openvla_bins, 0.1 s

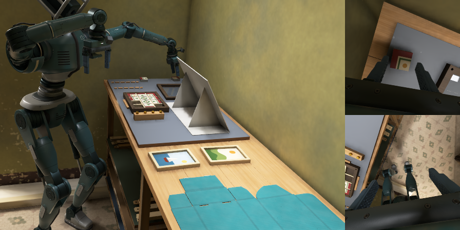R -313 -196 1485, -8 92 38, -54 28 -79, 110. L 21 -284 2408, 15 87 48, 42 38 -82, 59. Base. Camera 1590, 8 -92 -38

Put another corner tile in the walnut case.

128 128 128 128 128 128 255 127 133 130 128 128 128 137 128 128 128
